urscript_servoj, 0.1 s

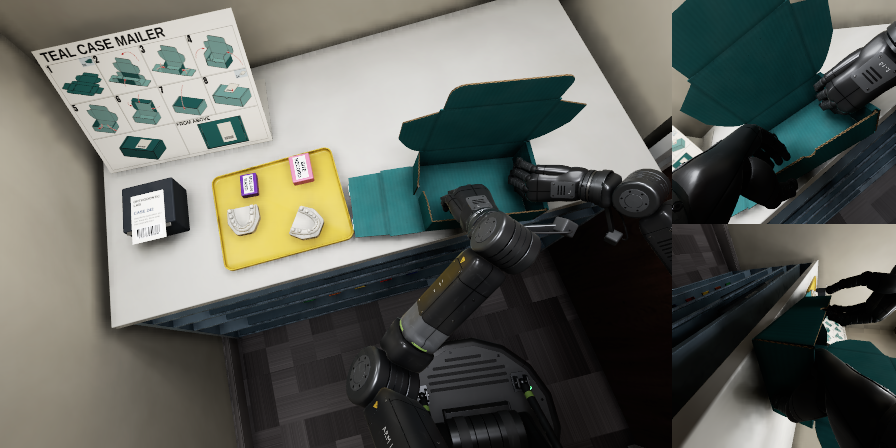R joints 25 18 -25 88 54 -52 -94, 564 -94 890, 74 4 -67, -7 100 -2, 5, tips 18 37 125, 20 57 124, 4 57 124, -12 54 121, -28 62 109. L joints 33 13 -40 110 8 -97 41, 467 63 950, 0 0 -100, -100 3 0, 27, tips 15 -26 124, 21 -68 125, 4 -69 125, -12 -69 122, -28 -71 109. Torso joints 378. Base. Camera 235 285 1704, 33 5 -94, -14 -99 -10
servoj([0.4430, 0.3178, -0.4436, 1.5300, 0.9338, -0.9150, -1.6346]) # right
rq_move(242) # right
set_thumb([0.018, 0.037, 0.125]) # right
set_index([0.020, 0.057, 0.124]) # right
set_middle([0.004, 0.057, 0.124]) # right
set_ring([-0.012, 0.054, 0.121]) # right
set_little([-0.028, 0.062, 0.109]) # right
servoj([0.5687, 0.2285, -0.7065, 1.9134, 0.1378, -1.6926, 0.7177]) # left
rq_move(183) # left
set_thumb([0.015, -0.026, 0.124]) # left
set_index([0.021, -0.068, 0.125]) # left
set_middle([0.004, -0.069, 0.125]) # left
set_ring([-0.012, -0.069, 0.122]) # left
set_little([-0.028, -0.071, 0.109]) # left
set_torso([0.378])
set_base([0.000, 0.000, 0.0000])

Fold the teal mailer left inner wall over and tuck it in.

servoj([0.4370, 0.3193, -0.4433, 1.5278, 0.9367, -0.9033, -1.6487]) # right
rq_move(255) # right
set_thumb([0.020, 0.050, 0.121]) # right
set_index([0.020, 0.048, 0.121]) # right
set_middle([0.004, 0.058, 0.124]) # right
servoj([0.5325, 0.2384, -0.7181, 1.8822, 0.1182, -1.6270, 0.7219]) # left
rq_move(194) # left
set_thumb([0.015, -0.031, 0.123]) # left
set_index([0.021, -0.065, 0.124]) # left
set_middle([0.004, -0.067, 0.124]) # left
set_ring([-0.012, -0.068, 0.122]) # left
set_little([-0.028, -0.070, 0.109]) # left
set_base([0.000, 0.000, -0.0003])
